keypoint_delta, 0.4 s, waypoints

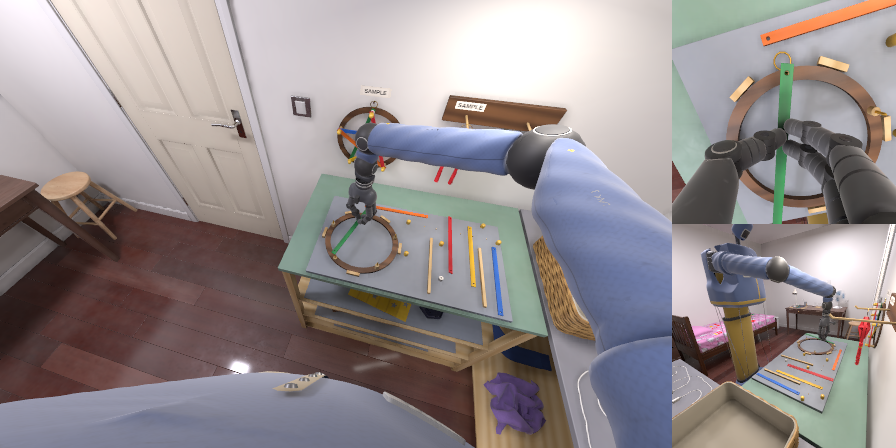R 96 794 669, 0 100 -1, 83 0 -55, 0, tips 0 -8 175, 15 9 177, -15 9 177. Base. Camera 887, 0 78 62, 100 0 0

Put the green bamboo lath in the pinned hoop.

R500519500t500529482i500477488m500477488 B500500500
